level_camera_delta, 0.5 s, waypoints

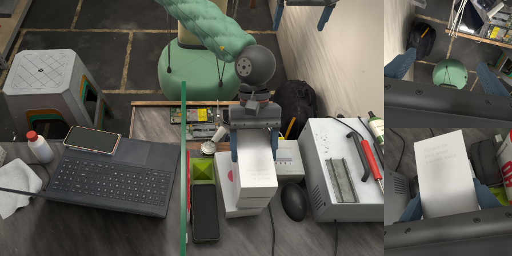R 154 648 382, 5 78 -63, -100 5 -1, 79. L 294 537 722, 0 100 0, -100 0 -1, 110. Camera 894, 1 82 58, 100 -2 0

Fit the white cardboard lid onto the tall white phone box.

R494504496506500488498 L500500500500500500500
